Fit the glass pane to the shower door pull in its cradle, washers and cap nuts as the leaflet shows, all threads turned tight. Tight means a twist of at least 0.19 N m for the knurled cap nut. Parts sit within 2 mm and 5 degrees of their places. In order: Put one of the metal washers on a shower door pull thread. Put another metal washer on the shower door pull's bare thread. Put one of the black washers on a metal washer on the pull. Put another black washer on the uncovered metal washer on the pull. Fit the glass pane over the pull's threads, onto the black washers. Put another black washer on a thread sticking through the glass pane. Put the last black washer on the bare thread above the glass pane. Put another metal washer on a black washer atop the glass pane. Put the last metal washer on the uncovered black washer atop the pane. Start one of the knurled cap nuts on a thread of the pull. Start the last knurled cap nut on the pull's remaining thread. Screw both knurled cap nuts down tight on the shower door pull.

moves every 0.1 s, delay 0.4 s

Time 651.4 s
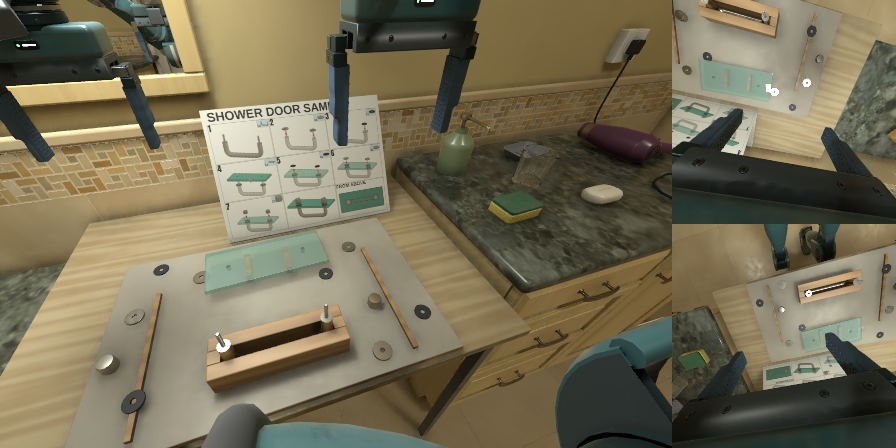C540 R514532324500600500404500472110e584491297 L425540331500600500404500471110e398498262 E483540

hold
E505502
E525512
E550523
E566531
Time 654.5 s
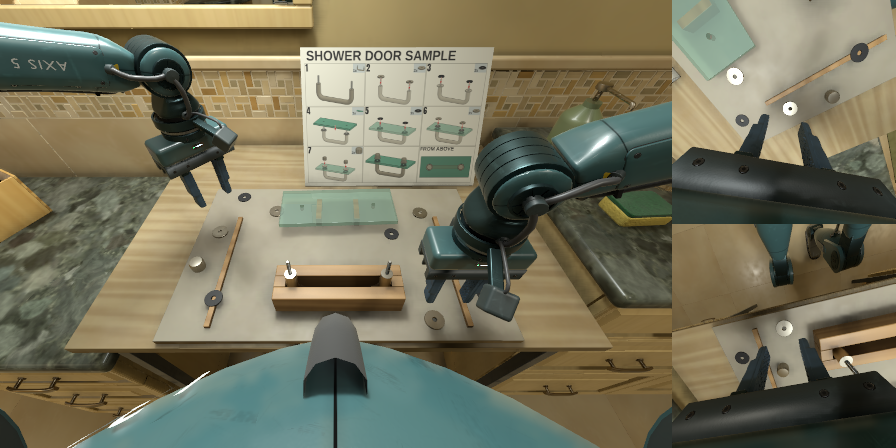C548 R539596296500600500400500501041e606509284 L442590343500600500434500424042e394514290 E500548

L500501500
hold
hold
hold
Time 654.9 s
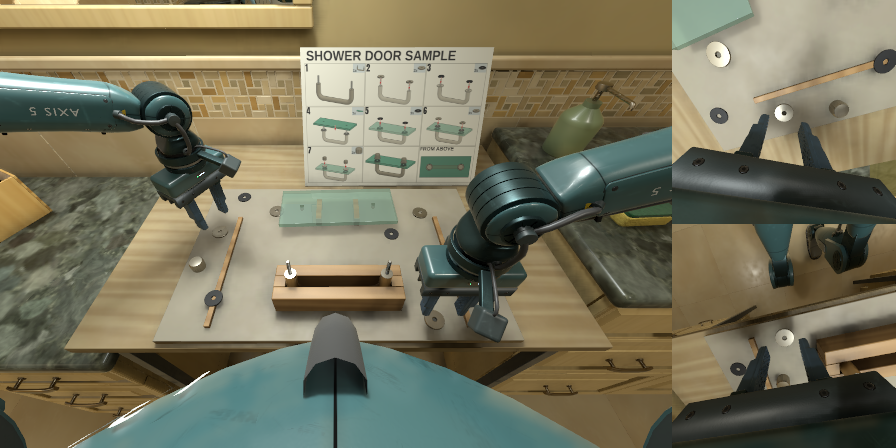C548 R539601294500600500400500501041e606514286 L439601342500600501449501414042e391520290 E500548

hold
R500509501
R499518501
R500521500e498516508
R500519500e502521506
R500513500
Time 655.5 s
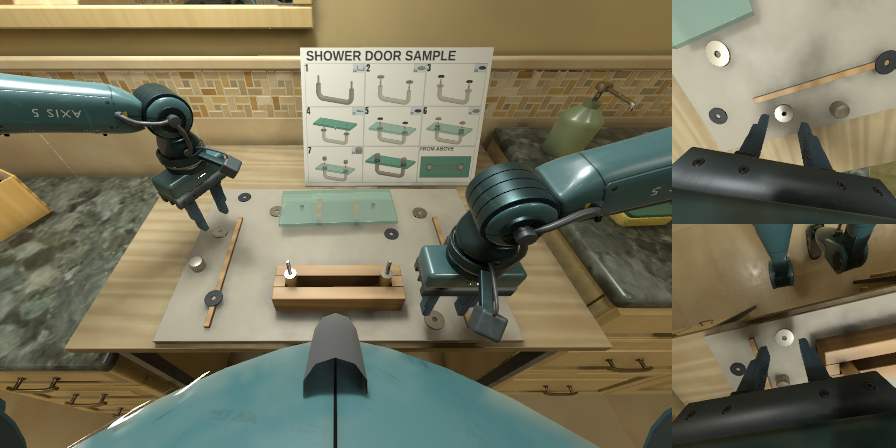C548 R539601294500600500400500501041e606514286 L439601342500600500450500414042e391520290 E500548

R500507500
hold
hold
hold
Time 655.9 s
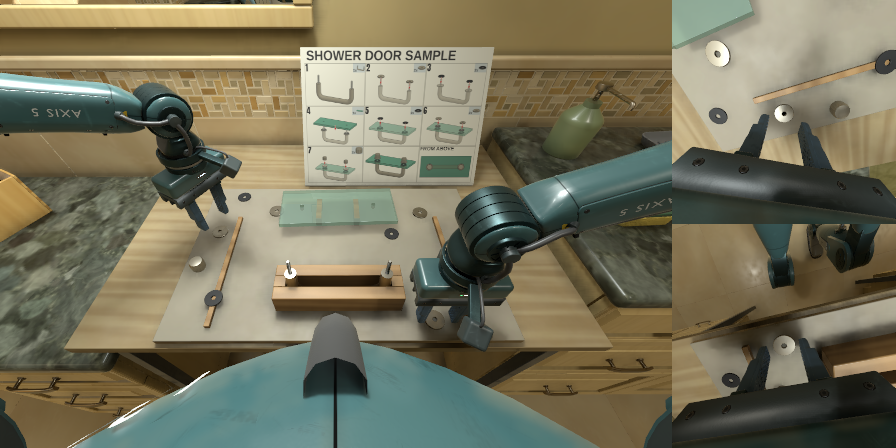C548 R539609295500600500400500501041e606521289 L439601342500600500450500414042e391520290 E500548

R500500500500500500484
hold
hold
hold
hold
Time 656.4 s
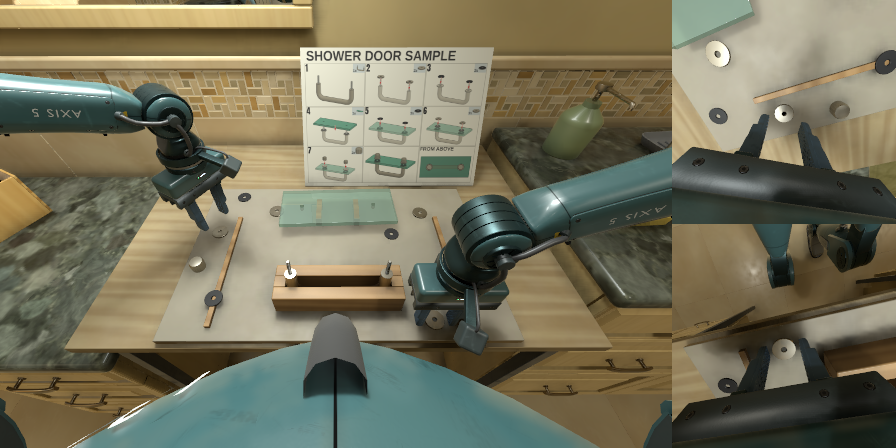C548 R539611295500600500400500501041e606522290 L439601342500600500450500414042e391520290 E500548

R500500500500500500494
R500493500
R500481500
R497468502
R493457506
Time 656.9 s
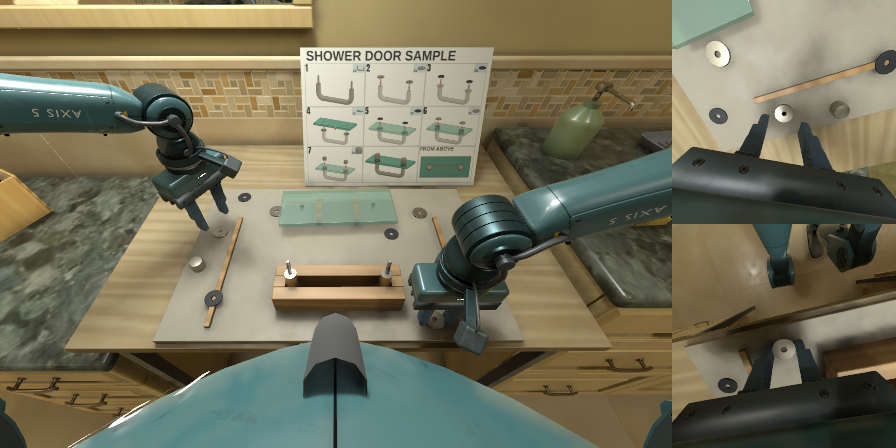C548 R539611295500600500400500501031e606522290 L439601342500600500450500414042e391520290 E500548

R487455511
R479458517e483477504
R472465523e475479511
R467471527e469485516
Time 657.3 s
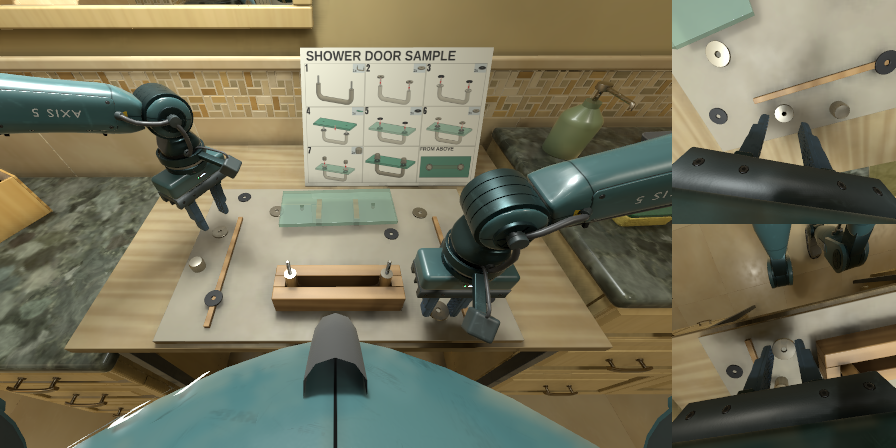C548 R538600295500600500400500501031e607518287 L439601342500600500450500414042e391520290 E500548

R469482526e470490516
R476495520
R485502512
R494503505
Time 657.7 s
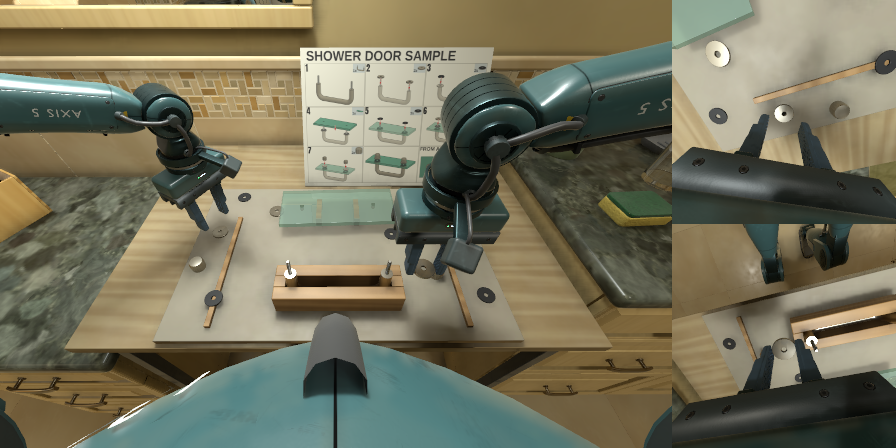C548 R528583304500600500400500501031e601509289 L439601342500600500450500414042e391520290 E500548

hold
hold
hold
hold
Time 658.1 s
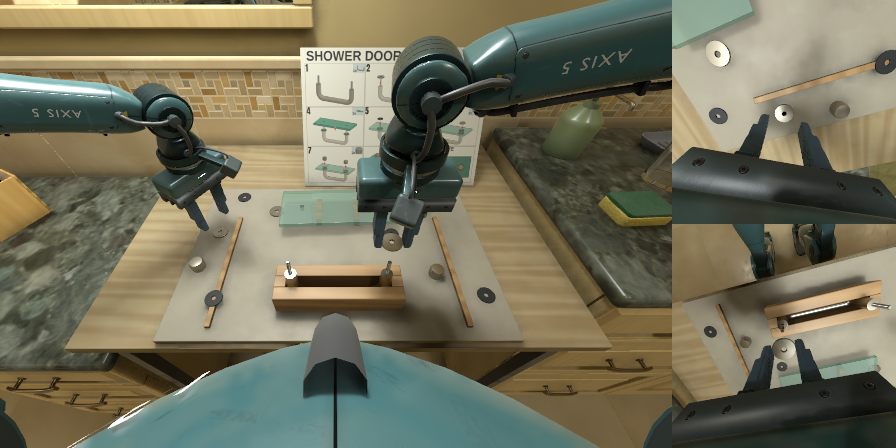C548 R519580311500600500400500501031e590507295 L439601342500600500450500414042e391520290 E500548

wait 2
R500509492 L500509500
R501517485 L500518499e500513504
R501517488 L500521499e498517503
R500514496 L500519500
R500518500 L500513500
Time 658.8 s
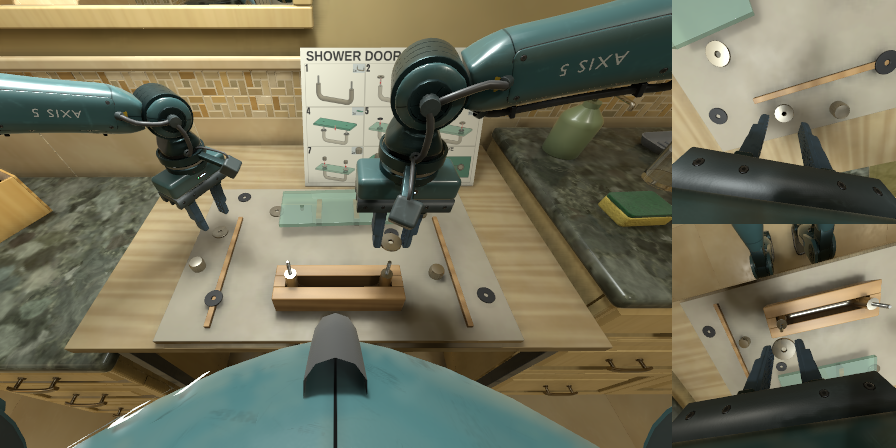C548 R519582310500600500400500501031e590507295 L439602342500600500450500414042e391521291 E500548

R500522500 L500507500
R500516500
R500508500 L500501500
hold
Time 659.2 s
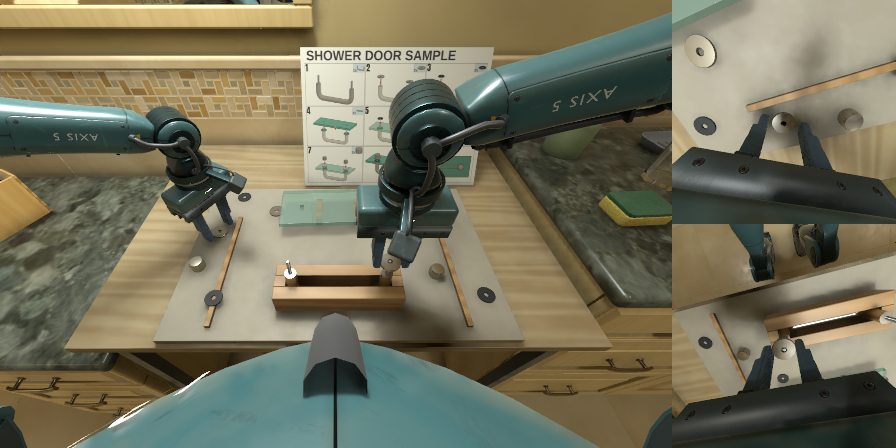C548 R519588307500600500400500501031e590509296 L439610342500600500450500414042e391525292 E500548

R500501500
hold
hold
R500501500500500500511 L500501500500500500484
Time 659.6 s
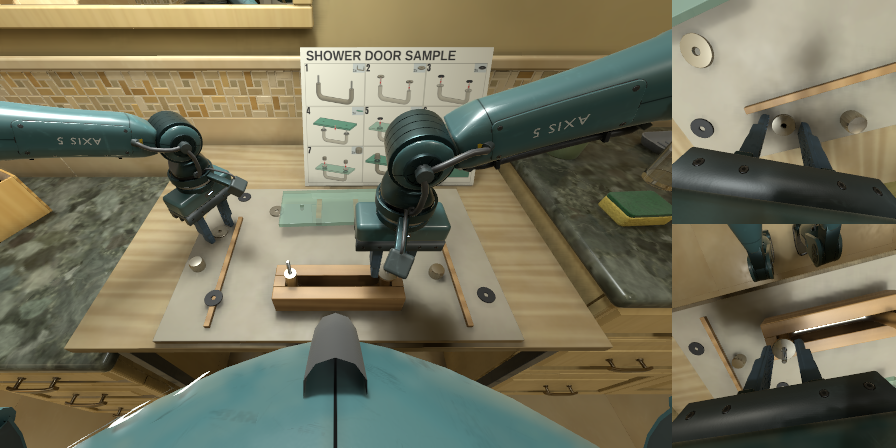C548 R519594307500600500400500501031e589512298 L439611342500600500450500414041e391526292 E500548

hold
hold
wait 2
L500501500499500500495
R500492500 L501493499
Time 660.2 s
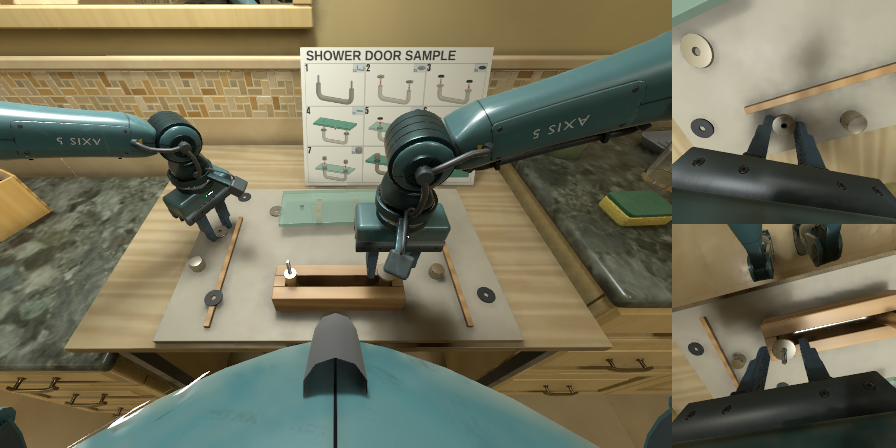C548 R519594307500600500400500501042e588513298 L439611342500600501450501414030e391526292 E500548

R500479500e502487493 L503480498
R508469500 L509467493
R521466500 L519461483
R534479499500499500500 L529464475
R543503499 L535472470
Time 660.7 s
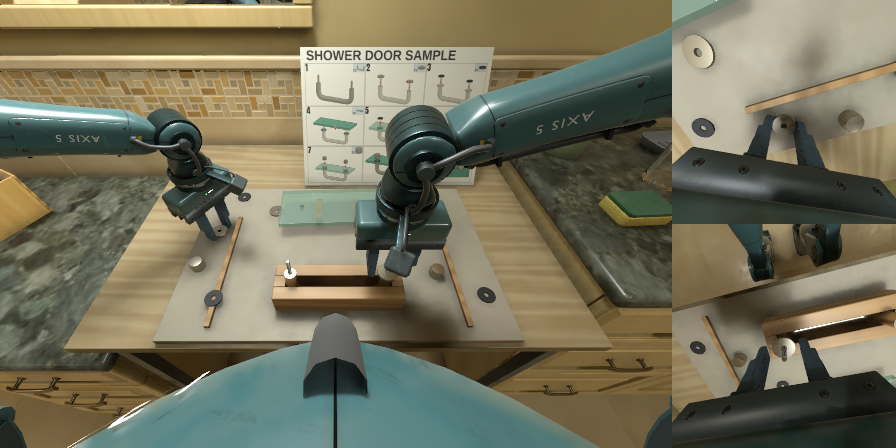C548 R519590307500600500400500501042e589510297 L440607342500600500450500414030e391524291 E500548

R547521499e539517475 L538480467e512482504
R549527499e538520472 L540482466500501500500
R548527499e536523470 L540482465
R547527498e533524468 L540483466
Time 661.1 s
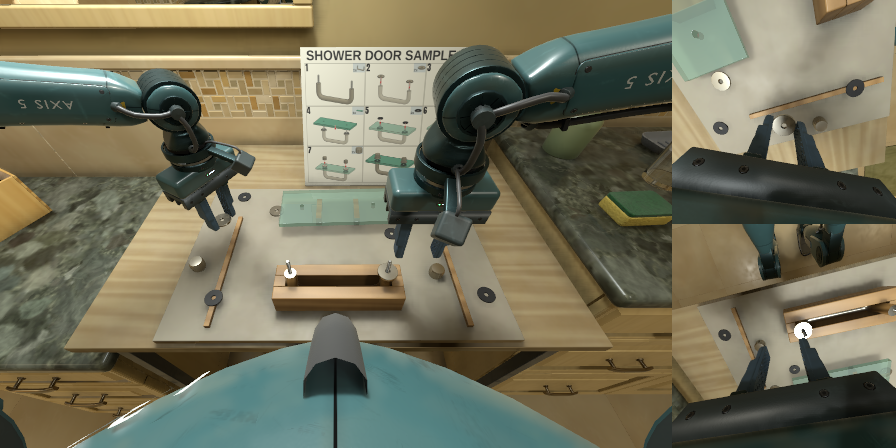C548 R530581307500600501400500500042e598508290 L449593334500600500450500414030e391518290 E500548

R542524499e528525469 L535485470
R534519499e521526474 L528488476
R522513500 L519492484
R509506501 L508498493
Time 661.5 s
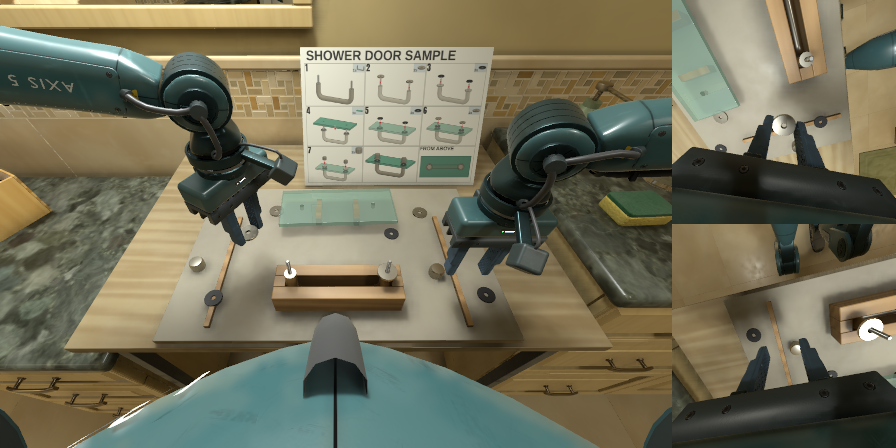C548 R551593306500600500400500500042e615517277 L466585318500600500449500414030e397511292 E500548

R501502501
hold
hold
R500500500
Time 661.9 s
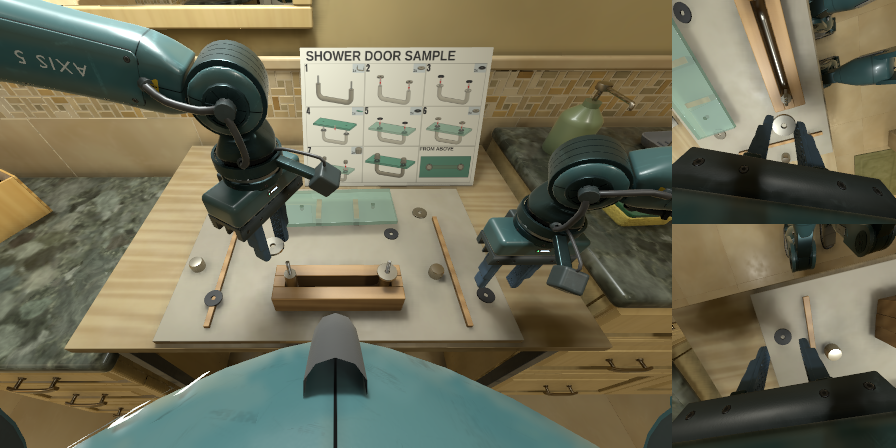C548 R564601305500600500400500500042e625527266 L477580309500600500449500414030e405505294 E500548

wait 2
R500509499 L508509496
R501518499 L515517493
R501522500 L512517495
R500520500 L504513498
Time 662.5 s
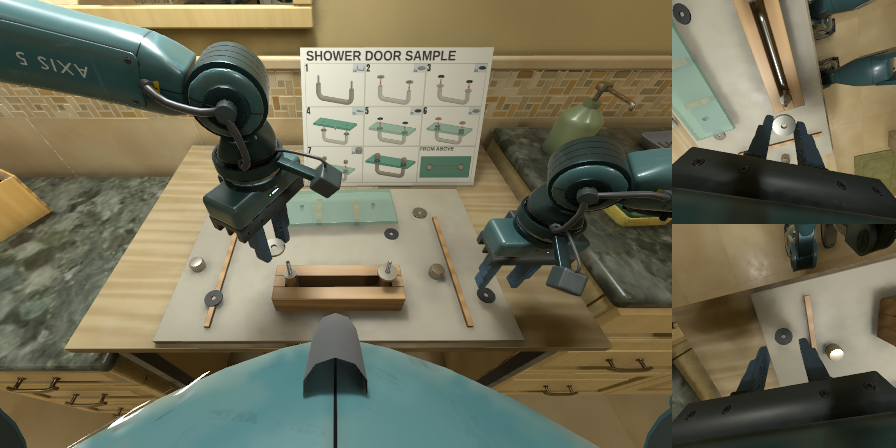C548 R564601306500600500400500500042e625527266 L477581309500600500449500414030e406505294 E500548

R500513499e501509501 L500517499
R500507500e502510499 L500522500
Re500505500 L500517500
R500501500 L500508500
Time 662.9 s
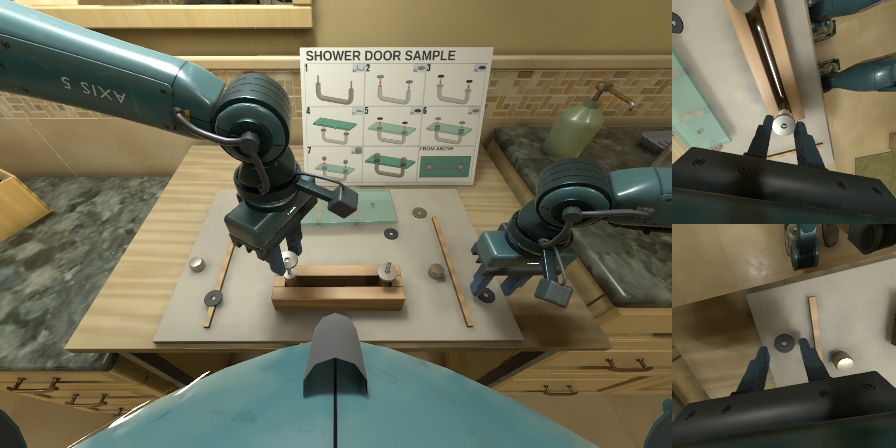C548 R564608305501600500400501500042e624529267 L481587307500600500449500414030e410507298 E500548

hold
L500501500
hold
hold
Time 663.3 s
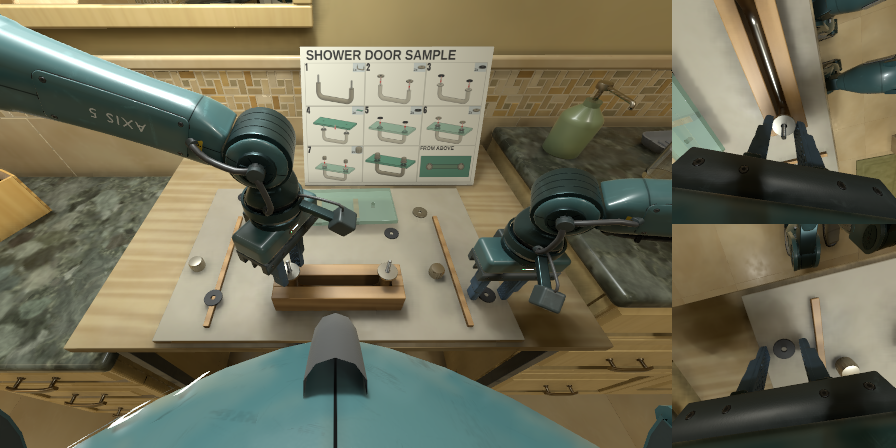C548 R564610305500600500400500500042e625532267 L481594307500600500449500414030e412510300 E500548

R500501500500500500482 L500501501500500500512
hold
hold
hold
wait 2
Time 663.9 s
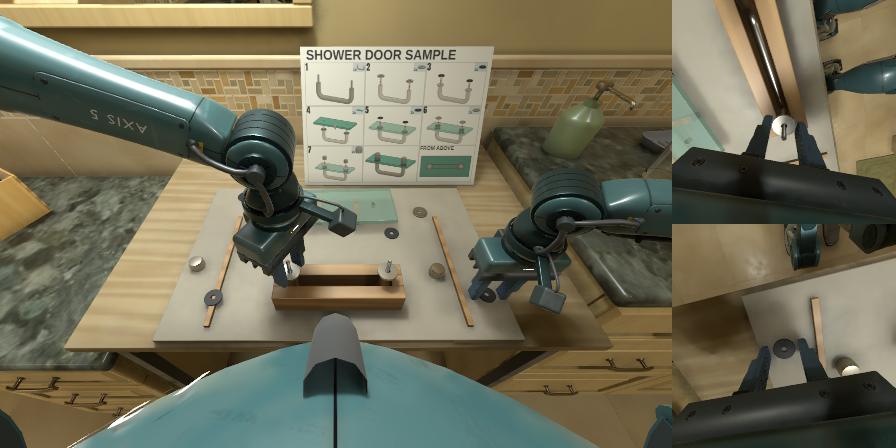C548 R564610305500600500400500500034e625532267 L481594307500600500449500414037e412510300 E500548

R498494500 L499493501500502500500
R494483501 L498482502500507500500
R484472502 L495476508500512500500
R472467503 L490477517500516500500e490495493
R463468505 L485486526500519500500e488500494
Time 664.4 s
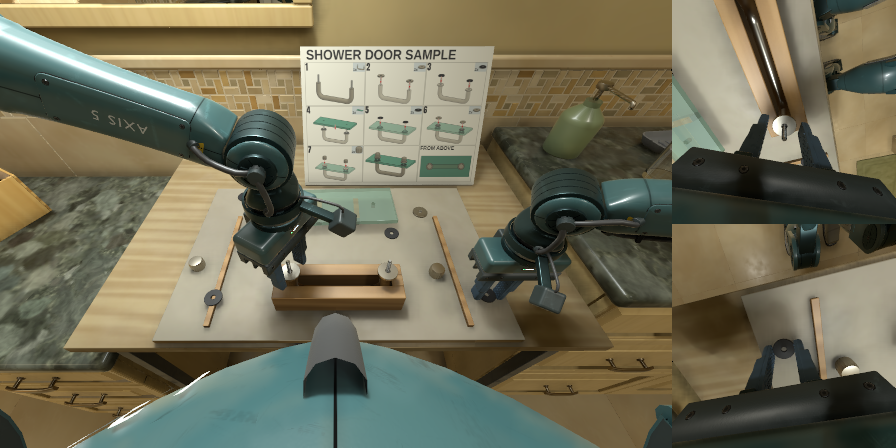C548 R564609305500600500400500500028e625532267 L481593307500600500448500415042e411510300 E500548

R458471506 L480498535500519500500e487509497
R456473505 L476508541500519500500e488516500
R455473505 L474513545500519500500e490517502
R455473506 L473515546500519500500
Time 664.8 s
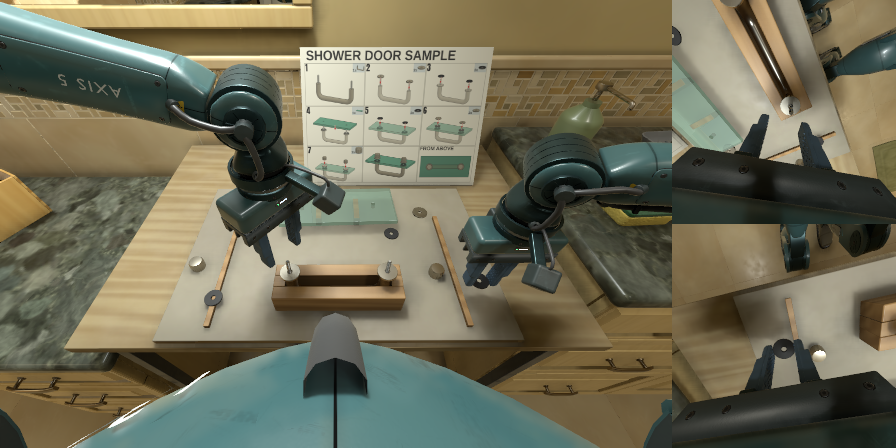C548 R553597307500600501400500500028e619525276 L477584314500600500430501429042e406509297 E500548

R455474506 L473515546500520500500
R460482505 L473515547501520500500
R470494504 L474514546501519500500
R481502502e482496509 L474514546501519500500
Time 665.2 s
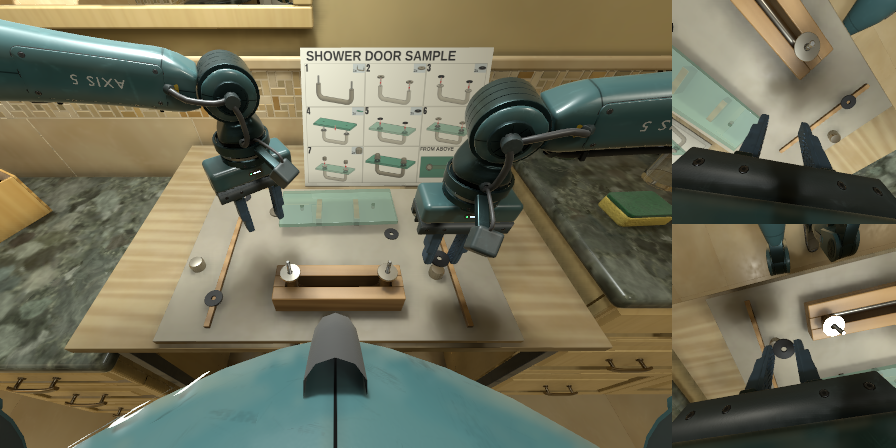C548 R535586309501600500400501500028e608518286 L468589331501600500414500448042e403514297 E500548

R492504501 L474514546501519500500
R499502501 L477513542501517500500
L483510534500514501500
L489507522500510501500
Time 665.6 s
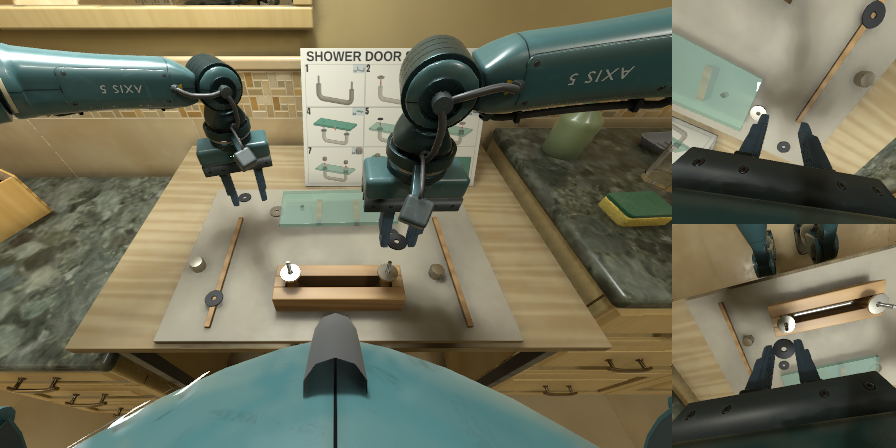C548 R519580311500600500400500500028e592512296 L454596354501600500402501479042e403525300 E500548

L496504509
L500502502
L501500501501500500500
L501500500
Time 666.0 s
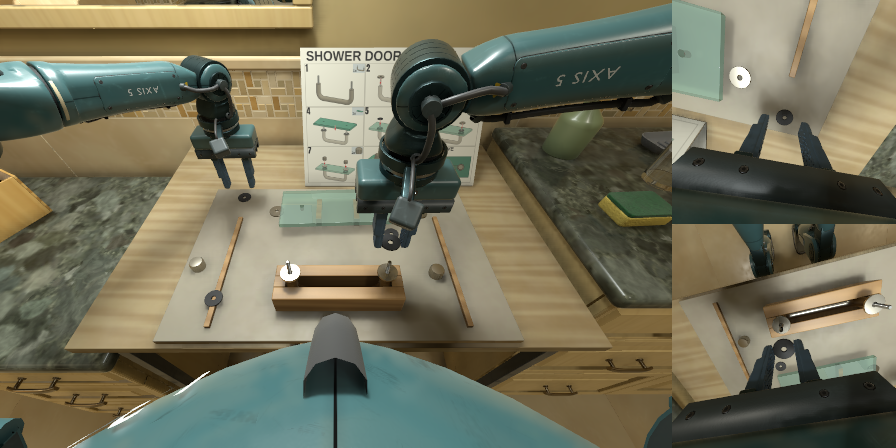C548 R519581311500600500400500500028e591512296 L446600368500600499400500498042e408530304 E500548

hold
hold
hold
R500508491 L501509500
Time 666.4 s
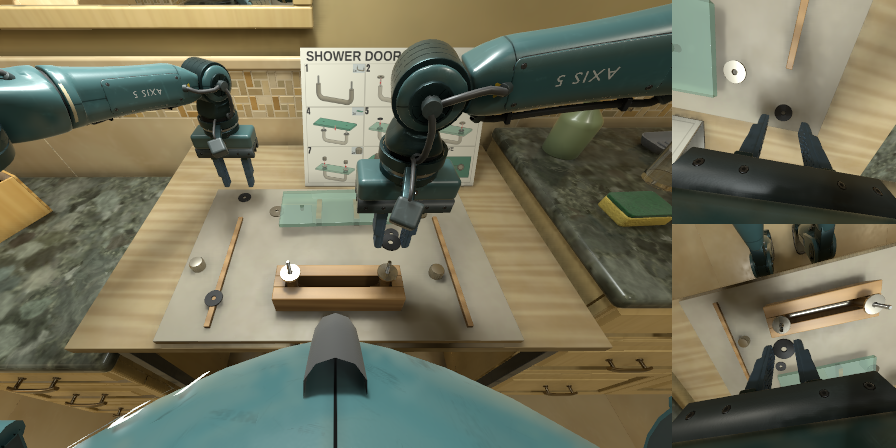C548 R519581311500600500400500500028e591512297 L446601369500600500400500501042e409531305 E500548

R500515483 L501518499
R500516488 L500522499e502507501
R500514496 L500519500
R500516499 L500514500
R500518500 L500507500
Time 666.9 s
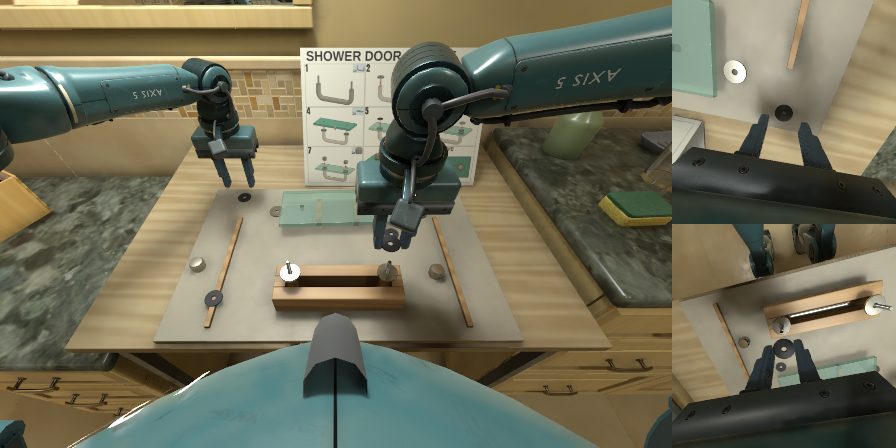C548 R519582310500600500400500500028e591513297 L446602369500600500400500501042e410532305 E500548

R500514500 L500502500
R500508500500501500500
hold
hold
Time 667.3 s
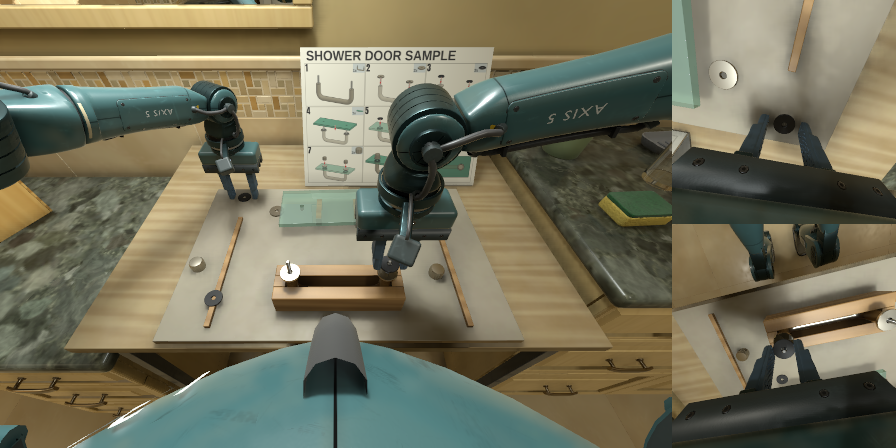C548 R519589307500600500400500500028e591516298 L446610369500600500400500501042e411535305 E500548

R500500500500500500514 L500501500500500500482
hold
hold
hold
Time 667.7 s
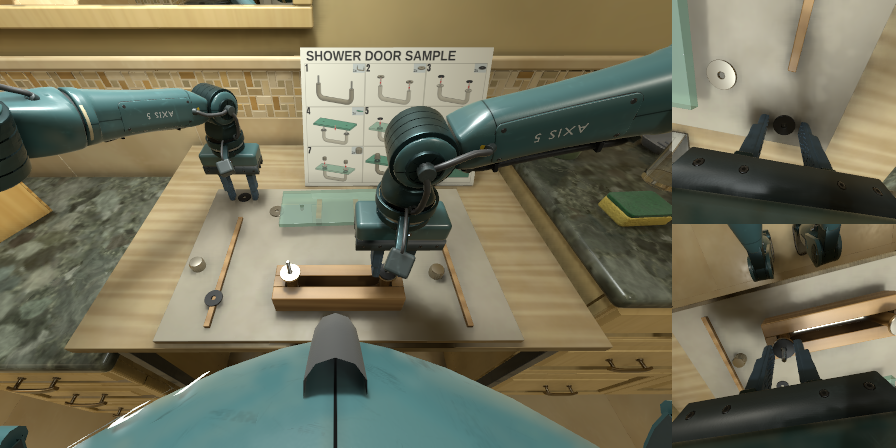C548 R519593307500600500400500501028e591518299 L446611369500600500400500501042e411535305 E500548

R500499501
R500495502500504500500
R499491503500509500500
R497490506500514500500
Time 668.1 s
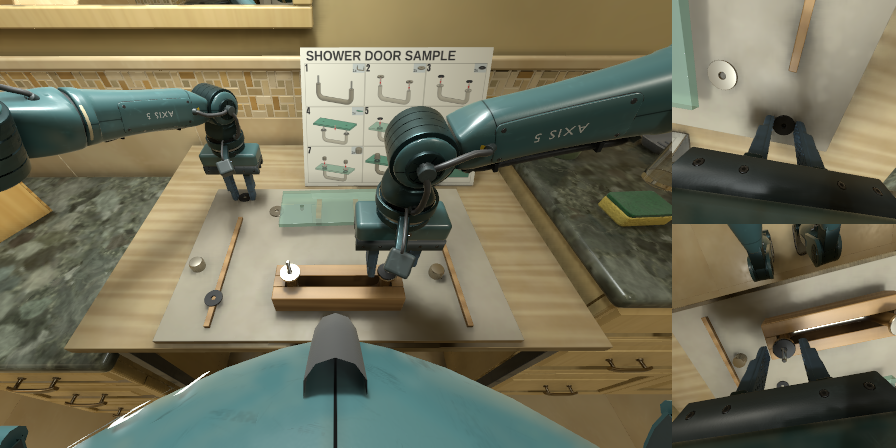C548 R519593307500600500400500501042e591518299 L446611369500600500400500501029e410535305 E500548

R496490509500517500540e495490499
R495493513500518500540
R494496515500518500540
R493499518500518500540
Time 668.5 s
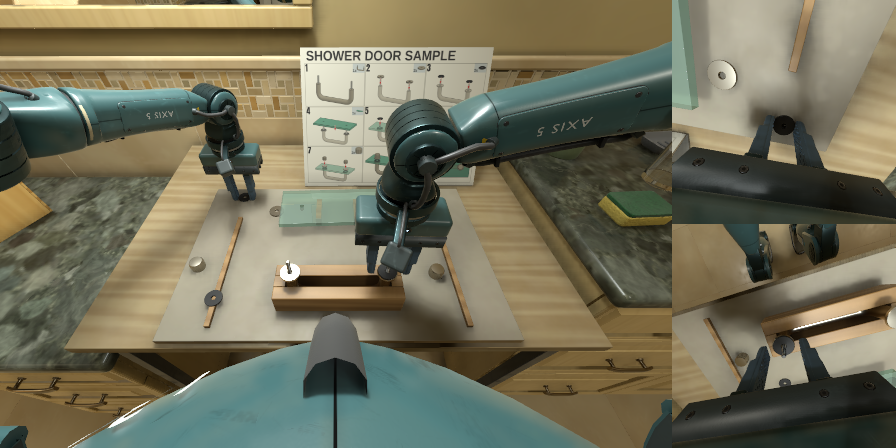C548 R519591307500600500400500507042e591517299 L446611369500600500400500501028e410535305 E500548

R492500519500518500540
R491502520500518500539
R491504521500518500500
R491504522500518500500
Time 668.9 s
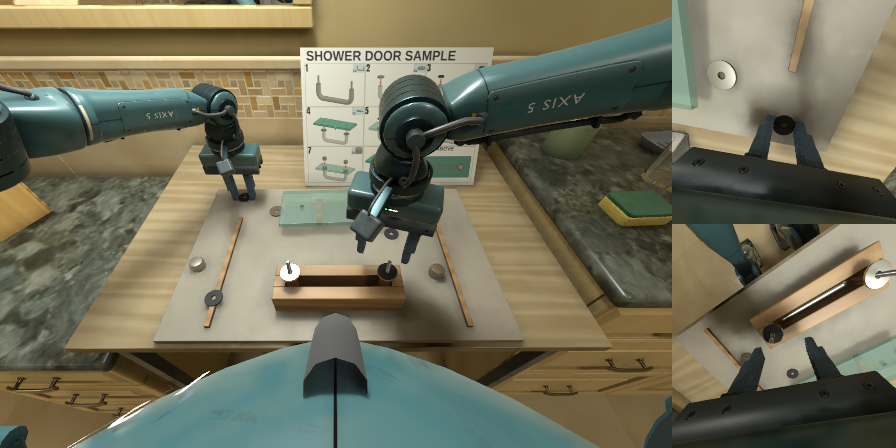C548 R517588313500600500406500534061e588514299 L446611369500600500400500501028e410535305 E500548

R491504523500518500500
R491504522500517500500
R492505522501517500500
R492504522501518500500
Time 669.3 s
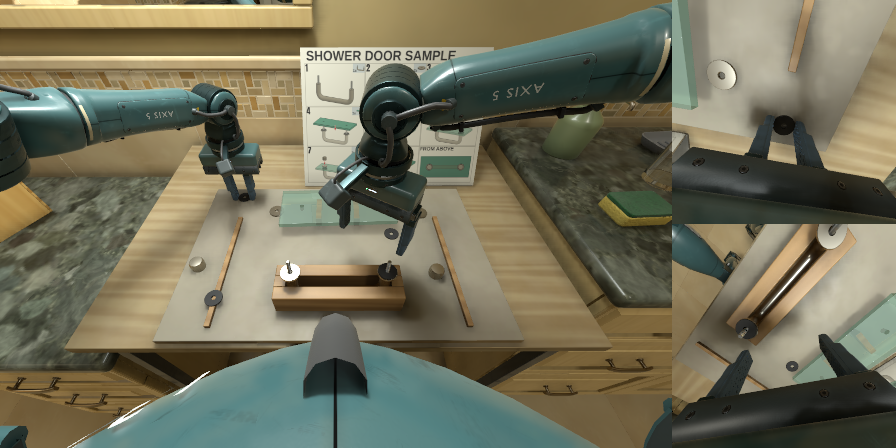C548 R513589321500600500419500558097e583515302 L446611369500600500400500501028e410535305 E500548

R491504522500518500500 L501499499
R491505522500518500500e482502505 L503489495
R491505522501518500500 L507476488
R491503522501518500500 L516471475
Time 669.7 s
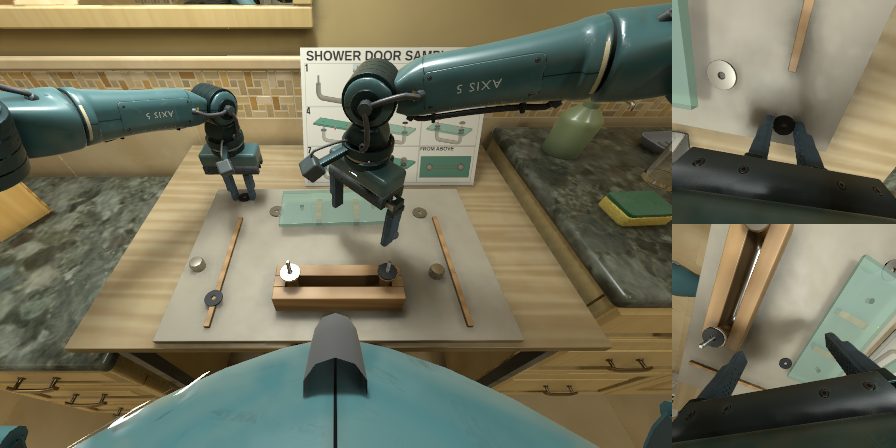C548 R509590331500600500437500578109e577517304 L446611369500600500400500501028e410535305 E500548

R491504522500517500500 L523473464
R491504522500517500500 L526477458
R492504521501517500500 L528480455
R493503517501514500500 L528482454e495482493
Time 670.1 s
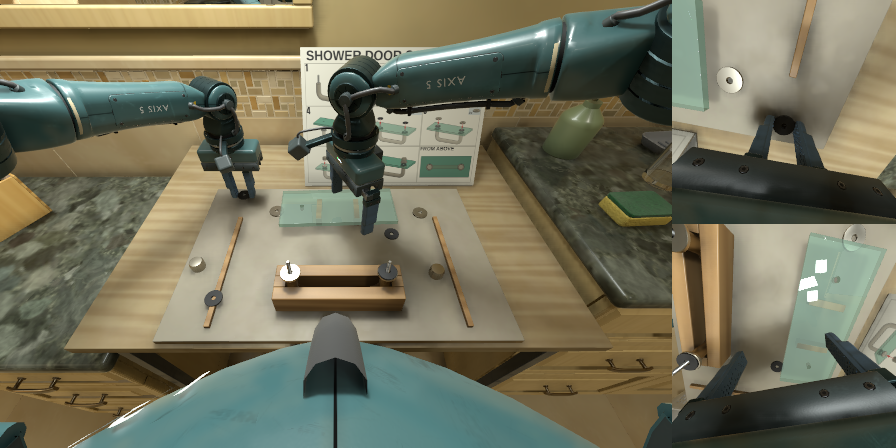C548 R505593342500600500465500594109e568519307 L448604365500600501400500500028e407530303 E500548

R495503513500511500500 L529482454e499481494
R497502507500506500500 L529482455
R499502502 L528482455
R500501500 L528481455
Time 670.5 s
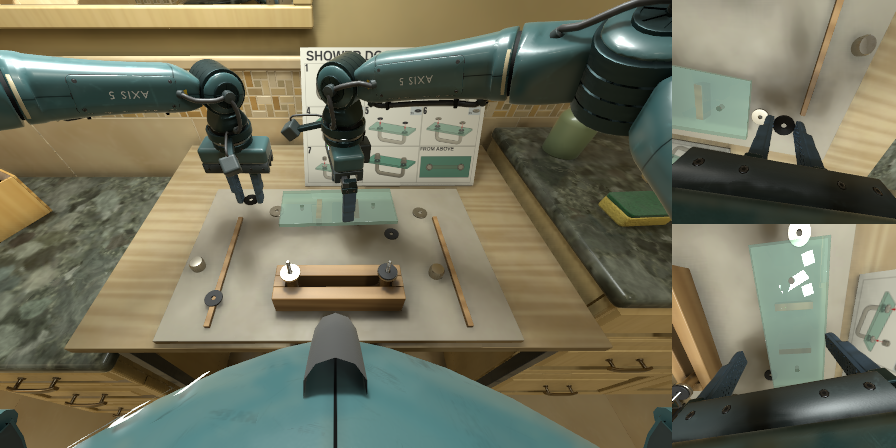C548 R502594351500600500487500599109e562522309 L458595348500600501400500501028e403524300 E500548

L528482456
L523485464e512485501
L517489473e510486500
L509496485
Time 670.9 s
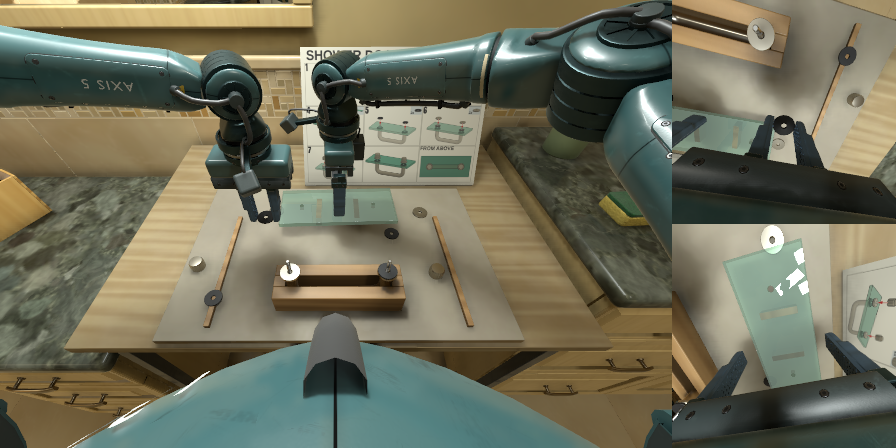C548 R500595354500600500498500600109e558524309 L470587328500600501400500501028e403516298 E500548

hold
L501501500
hold
R500500500
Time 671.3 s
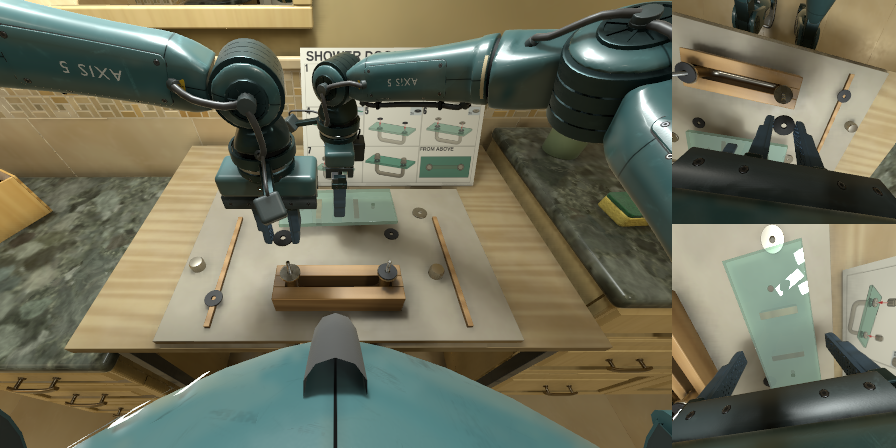C548 R500595354500600500498500600109e558524309 L480581312500600500400500501028e408510298 E500548

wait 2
R500509500 L500508491
R499518500 L500515484
R500522500 L500516488
R500520500 L500514496
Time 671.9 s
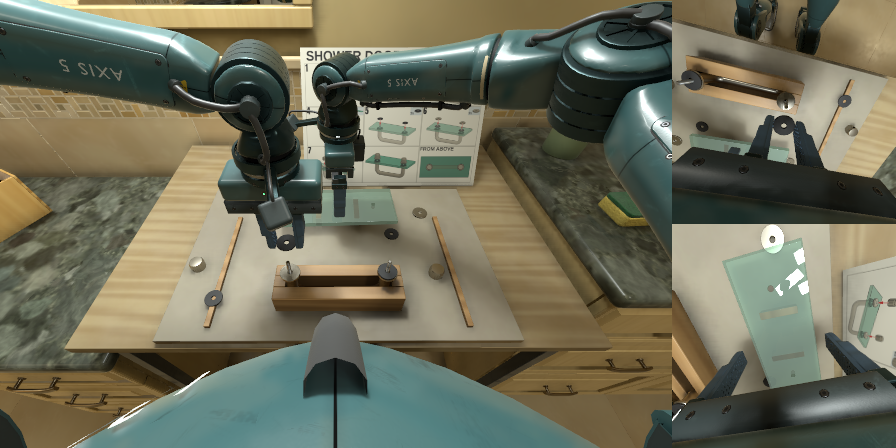C548 R500595354500600500498500600109e558524309 L481581311500600500400500501028e409510298 E500548

R500514500 L500516500
R500507500 L500518500
R500503501 L500514500
L500507500
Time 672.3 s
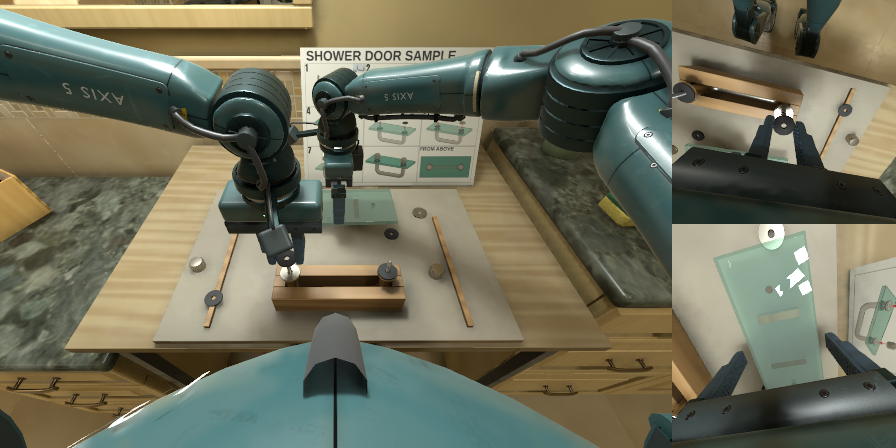C548 R500602354500600500497500600109e558527310 L481586306500600500400500501028e409511299 E500548

R500500500 L500503500
hold
hold
hold
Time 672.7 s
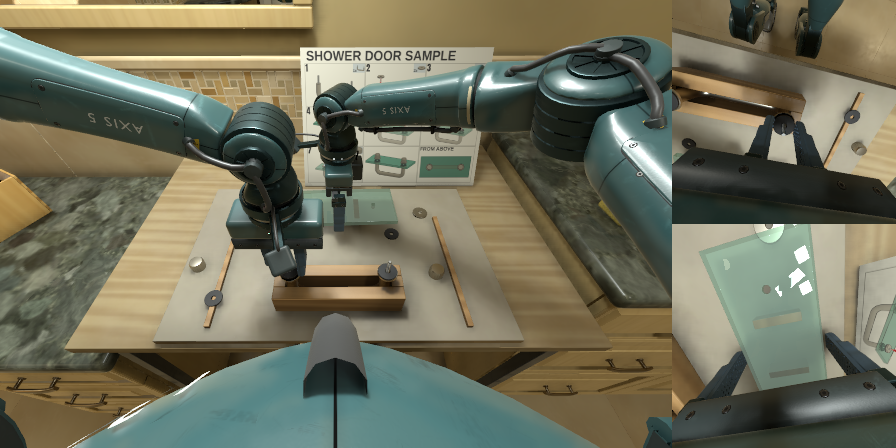C548 R500606354500600500498500600109e557530310 L481593306500600500400500501028e410515301 E500548

R500500500500500500481 L500500501500500500513
hold
hold
hold
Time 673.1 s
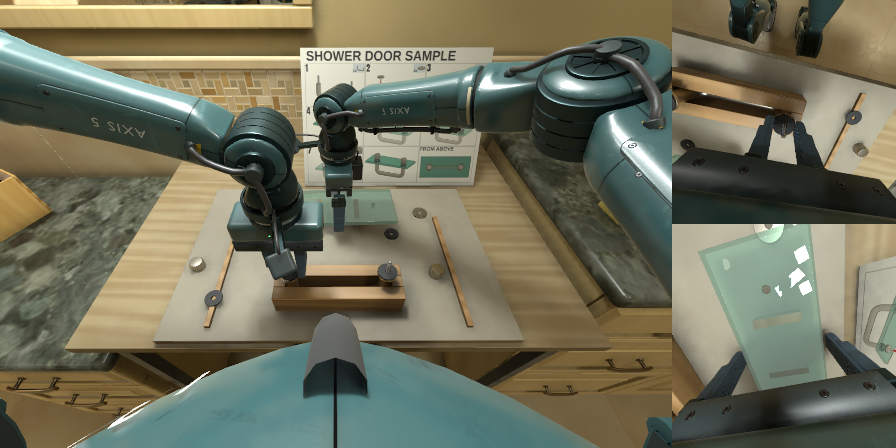C548 R500606354500600500498500600109e557529310 L481593306500600500400500501028e410515301 E500548

L500494500
L500484499
R500494499 L496473499
R500485495 L489466499e486483485
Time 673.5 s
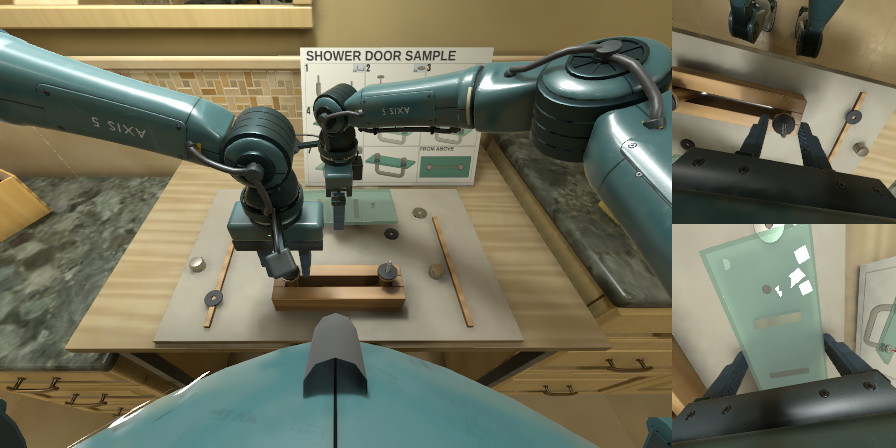C548 R500606354500600500497500600100e557529310 L481593307500600500400500501041e410515301 E500548

R500474485 L478475498e478488482
R500467471500501500500 L467497496
R499468460 L461516495
R500473453500501500500e517471490 L461525496
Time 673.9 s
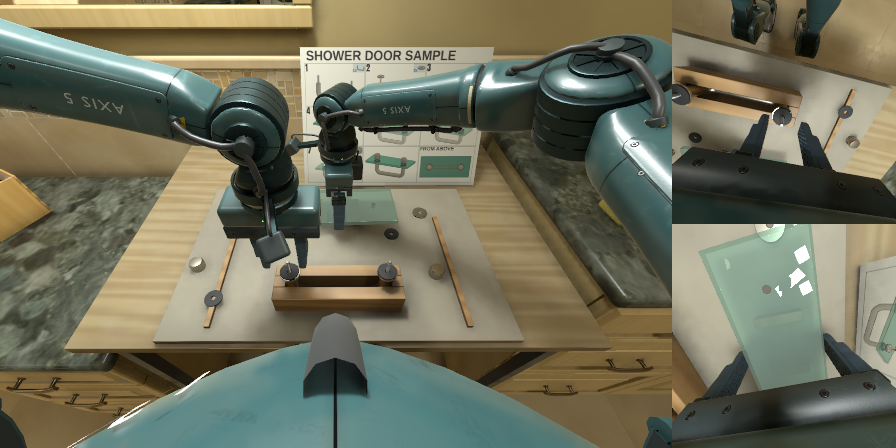C548 R500604353500600500498500600099e558528310 L479583306500600500400500501041e406510297 E500548

R500475449e517471488 L462528496
R500475447e513474488 L463528496
R500477448499501500500e510477489 L467524497
R500481450e507480490 L475518498
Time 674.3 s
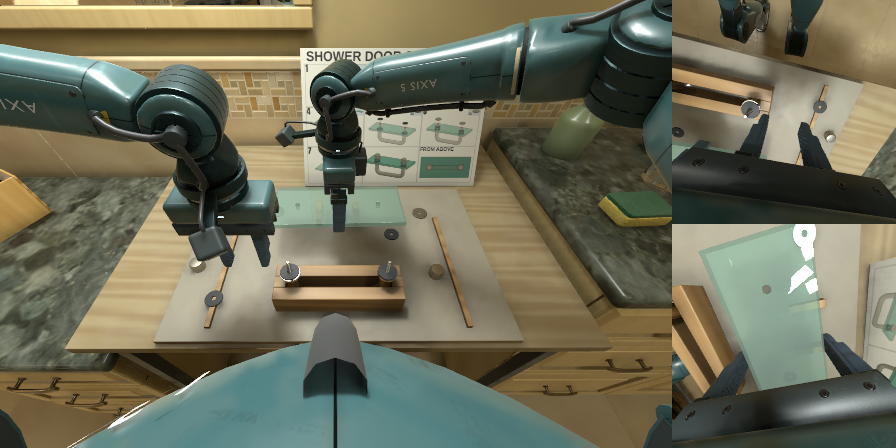C548 R500593340500600500499500600099e564519308 L465585305501600500400501501041e395513291 E500548

R500489459500501500500e503485492 L485512498
R500499471e500493496 L494506499
R500504484e499498499 L499503500
R500503494499500500500
